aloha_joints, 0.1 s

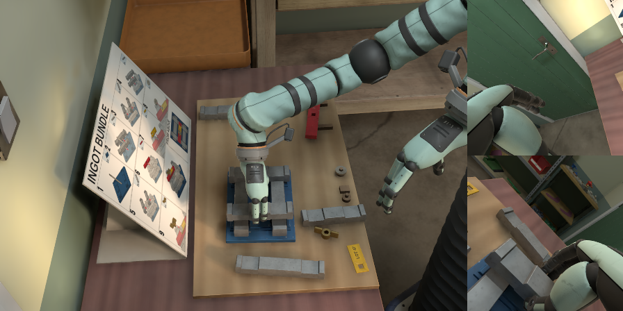R joints 30 34 -6 64 93 -86 -38, 528 -318 79, 2 3 -100, 55 83 3, 25, tips 13 20 104, 18 57 105, 4 57 105. L joints 120 35 -94 100 105 -85 118, 469 -36 403, 0 0 -100, -100 0 0, 81, tips 13 10 103, 18 -89 104, 3 -90 105. Torso joints 352. Base. Camera 885 228 962, -33 -59 -74, -84 54 -5
[2.090, 0.608, -1.639, 1.738, 1.838, -1.482, 2.059, 1.00, 0.013, 0.010, 0.103, 0.018, -0.089, 0.104, 0.003, -0.090, 0.105, 0.522, 0.586, -0.098, 1.122, 1.622, -1.496, -0.655, 0.31, 0.013, 0.020, 0.104, 0.018, 0.057, 0.105, 0.004, 0.057, 0.105, 0.352, 0.000, 0.000, 0.000]

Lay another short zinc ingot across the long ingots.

[2.090, 0.609, -1.640, 1.739, 1.838, -1.482, 2.059, 1.00, 0.013, 0.010, 0.103, 0.018, -0.089, 0.104, 0.003, -0.090, 0.105, 0.522, 0.588, -0.098, 1.128, 1.622, -1.498, -0.648, 0.12, 0.015, 0.042, 0.097, 0.017, 0.043, 0.101, 0.004, 0.050, 0.102, 0.352, 0.000, 0.000, 0.000]
